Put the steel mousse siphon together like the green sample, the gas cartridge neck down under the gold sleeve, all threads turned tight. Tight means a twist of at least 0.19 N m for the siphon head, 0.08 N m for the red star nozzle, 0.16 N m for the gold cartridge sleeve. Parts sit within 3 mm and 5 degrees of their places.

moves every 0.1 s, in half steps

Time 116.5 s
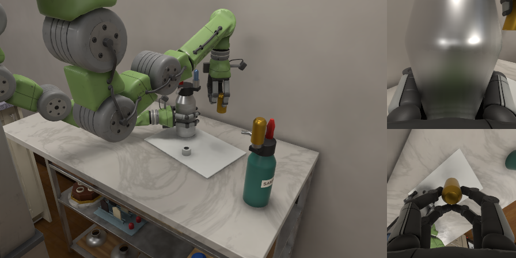C529 R523606492500600500512500401027t518479647i518523647m482506641r482494641e479563431 L506638522598500519519500402030t519527644i518481643m482480643r482519643e392602465

R478406557500558500500
R473408560500556500500
R466414561500556500500
R458418562502556499500
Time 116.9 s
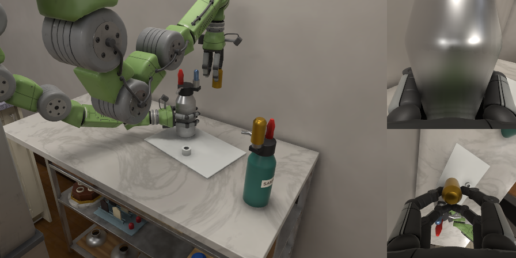C529 R518588505500600500471500404027t518479647i518523647m482506641r482494641e481550442 L506638522598500519519500402030t519527644i518481643m482480643r482519643e392602465

R450426562502552499500
R439444554503542501500
R434466541501530502500
R439488522500520500500
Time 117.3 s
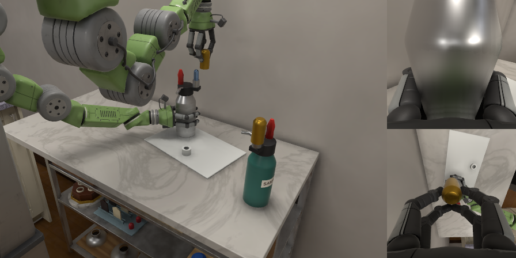C529 R507576517500600500443500418027t518479647i518523647m482506641r482494641e477541451 L505638522598500519519500402030t519527644i518481643m482480643r482519643e392602465

R450502506502512499500
R471506498
hold
hold
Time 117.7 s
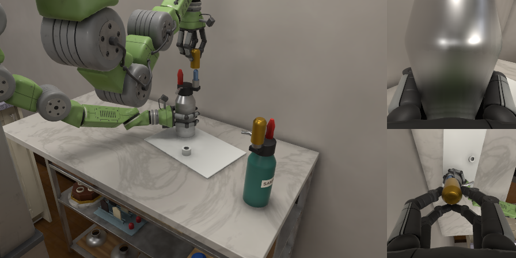C529 R500577518500600501439501421027t518479647i518523647m482506641r482494641e474543451 L505638522598500519519500402030t519527644i518481643m482480643r482519643e392602465

hold
hold
R499504498
R500508500
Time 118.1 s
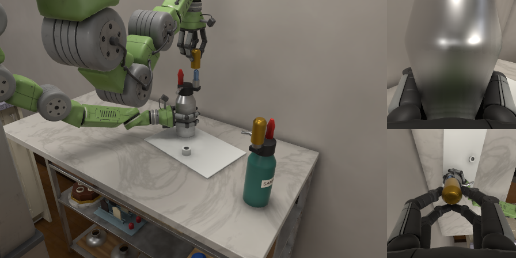C529 R500577518500600501439501421027t518479647i518523647m482506641r482494641e474543451 L505638522598500519519500402030t519527644i518481643m482480643r482519643e392602465

R502512499
R501514497
R499520498
R498526497
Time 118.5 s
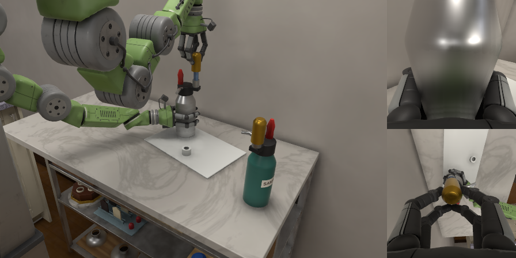C529 R501581519500600501439501421027t518479647i518523647m482506641r482494641e474546451 L505638522598500519519500402030t519527644i518481643m482480643r482519643e392602465

R498530497
R498534497e501520502
R498530497
R496524498500500500500
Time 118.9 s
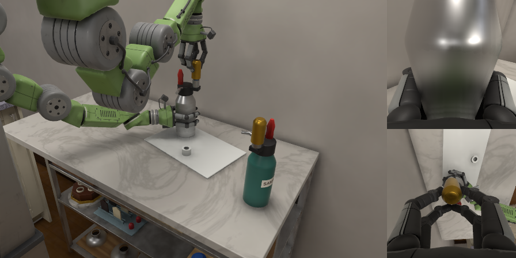C529 R501588519500600501439501421027t518479647i518523647m482506641r482494641e474551450 L505638522598500519519500402030t519527644i518481643m482480643r482519643e392602465

R496518498
R497512499500502500500
R500506500500514500500
R502502499500530500500e503496505
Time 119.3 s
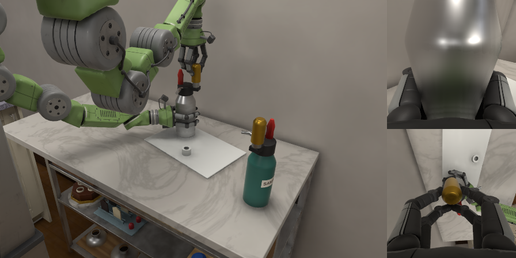C529 R501590519500600501436500423027t518479647i518523647m482506641r482494641e474553451 L505638522598500519519500402030t519527644i518481643m482480643r482519643e392602465

R503502501500550500500
R506502503500570500500e508500509
R511502503500590500500e511498510
R513502502500602500500e511498510
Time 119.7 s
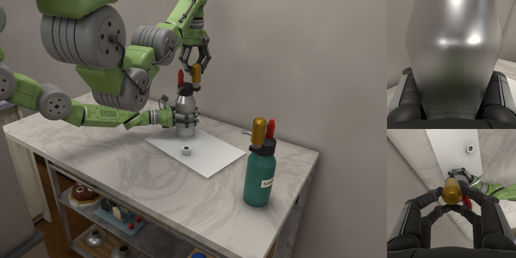C529 R503591520500600500408501460027t518479647i518523647m482506641r482494641e475552452 L505638522598500519519500402030t519527644i518481643m482480643r482519643e392601465

R513502499501610502500e511500507
R514502496501612502500e512502505
R514502492500612500500e511504503
R513502487500610500500e509504499
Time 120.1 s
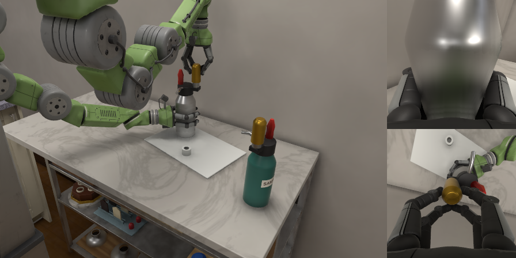C529 R506591520500600500404500527027t518479647i518523647m482506641r482494641e477552452 L505638522598500519519500402030t519527644i518481643m482480643r482519643e392602465

R510502485500612500500e509502495
R509502483501612502500e507504491
R505500481500612500500e504504491
R502502480500610500500e501508490
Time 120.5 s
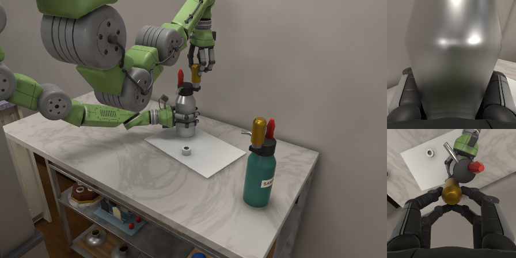C529 R509591517500600500460500592027t518479647i518523647m482506641r482494641e478553450 L505638522598500519519500402030t519527644i518481643m482480643r482519643e392601465

R500502479500612500500e500504488 Le497512499
R495502480500612500500e496506486
R491500480500610500500e495506487
R489502481500610500500e495506487
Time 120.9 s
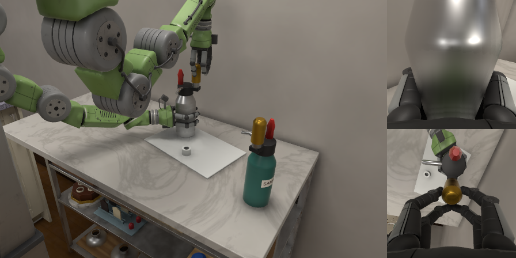C529 R509591514500600500537499593027t518479647i518523647m482506641r482494641e477553447 L505638522598500519519500402030t519527644i518481643m482480643r482519643e391603465

R485502483500612500500e493506488
R485502486500610500500e493510492
R484502489500594500500
R486502492498576501500
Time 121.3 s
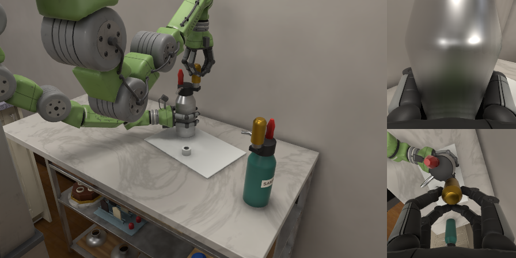C529 R506591511501600501590499544027t518480647i518523647m482506641r482494641e476555445 L505638522598500519519500402030t519527644i518481643m482480643r482519643e391603465

R488500495498554501500
R491500496500534500500
R494502497500516500500
hold
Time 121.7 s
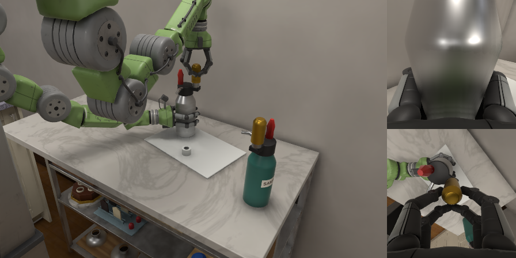C529 R505591511500600501598499517027t518480647i518523647m482506641r482494641e475557445 L505638522598500519519500402030t519527644i518481643m482480643r482519643e391603465

hold
Rt500513496i500481494m500497499r500503499
R498502497500496500500t500504499i500493499m500499500r500501500
R499500498500488500500t500499500i500501500m500501500r500499500
R501498497498480501500t500499500i500501500m500501500r500499500
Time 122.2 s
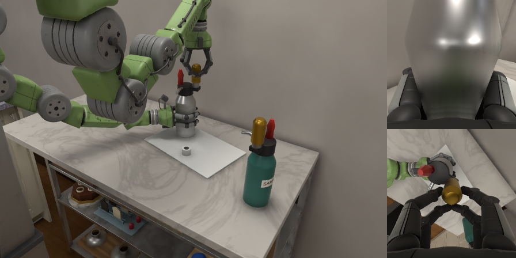C529 R505591511500600501598500520030t518479647i518524647m482507642r482493642e475557445 L505638522598500519519500402030t519527644i518481643m482480643r482519643e391603465

R502492499498466501500t500498500i500501500m500502500r500498500
R505486501500446500500t500498500i500502500m500502500r500498500
R509484507500418500500t500495499i500505499m500509501r500491501
R512482509501392497500i500505499m500514503r500487503
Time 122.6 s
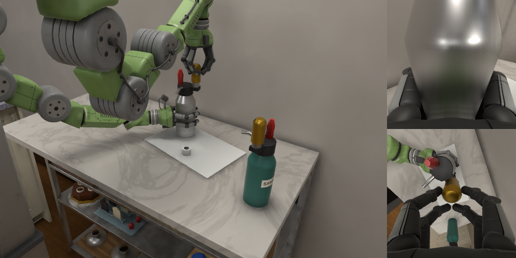C529 R507589512500600500583500555036t518475647i518527647m482510642r482490642e476553446 L505638522598500519519500402030t519527644i518481643m482480643r482519643e391603465

R509488511502380499500i500502500m500514504r500486504
R505494513500378500500i500499500m500511503r500490503e509488516 Le502498503
R502498515500378500500i500497500m500506502r500493502e508494521
R498498517500378500500m500504501e505494520
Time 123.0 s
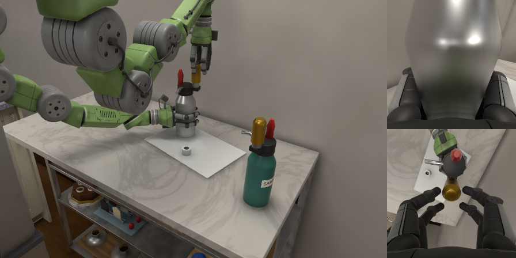C529 R509588515500600500523500597040t518472646i518529647m482524645r482476646e478549448 L505638522598500519519500402030t519527644i518481643m482480643r482519643e391603465

R495498515502378499500t500501500m500502501e503494517
R489498513502378499500e500500516
R487498513502378499500e497500515
R483498510499378498500e496498514
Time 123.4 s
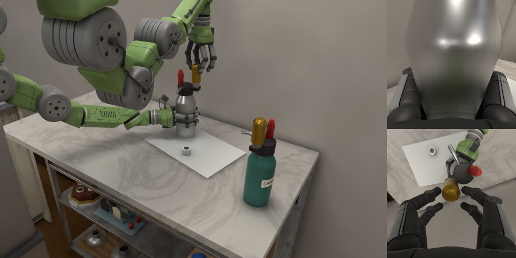C529 R508588519500600500432500573038t518473646i518527647m482527646r482474646e478548451 L505638522598500519519500402030t519527644i518481643m482480643r482519643e391603465

R481498507499378498500e494498510
R479498503500378500500e494500506
R480498498500378500500e494502501
R480498493500378500500e493506500
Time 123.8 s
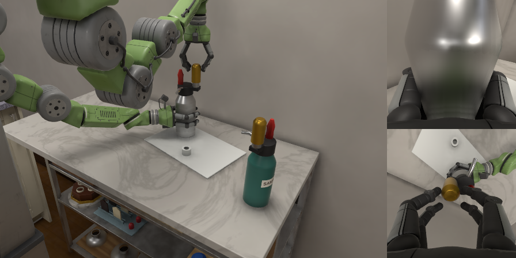C529 R504588520500600500400500495038t518473646i518527647m482527647r482474646e476548451 L505638522598500519519500402030t519527644i518481643m482480643r482519643e392603465

R481498491500376500500e493506495
R481498488500376500500e491504493
R485498486500378500500e492504491
R487498482500378500500e494504490
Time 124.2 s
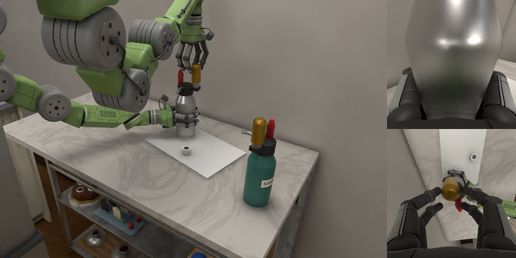C529 R501588518500600500440500420038t518473646i518527647m482527647r482474646e474549449 L505638522598500519519500402030t519527644i518481643m482480643r482519643e392603465

R491498480500378500500e496504489
R495500480500378500500e497502488
R500498479500378500500e500502488
R504498479500378500500e503502489
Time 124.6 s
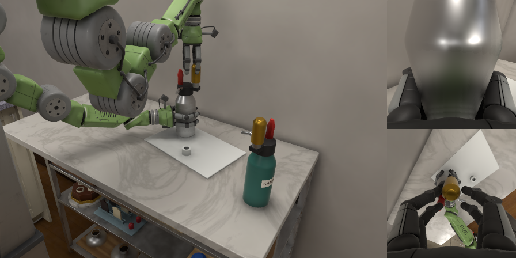C529 R500588515500600500512500401038t518473646i518527647m482527647r482474646e473549446 L505638522598500519519500402030t519527644i518481643m482480643r482519643e392602465

R507500480500378500500e505502493
R509498483500382500500e506502494
R509498488499398498500e505500497
R509498492499422498500
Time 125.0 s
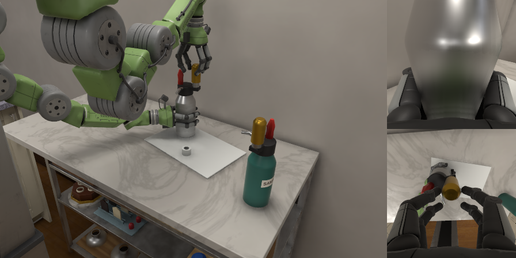C529 R502588512500600500587500450038t518473646i518527647m482527647r482474646e473550444 L505638522598500519519500402030t519527644i518481643m482480643r482519643e392602465

R506498494500446500500
R502498496500468500500
R498498497500484500500
R496498498
